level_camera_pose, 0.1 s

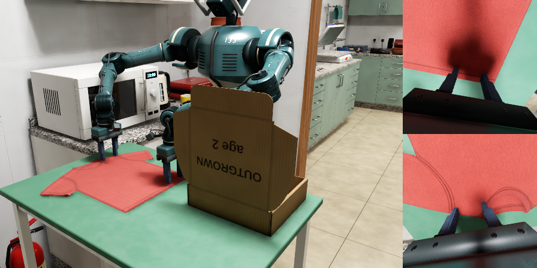R -363 507 1263, 0 100 0, -59 0 -81, 52. L -94 508 1066, 0 100 0, 60 0 80, 52. Base. Camera 528, 0 32 95, 100 0 0
R409627566500600500441500419052 L476627517500600500560500580052 B500500500

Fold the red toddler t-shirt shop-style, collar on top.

R409628566 L476629516500600500560500580052
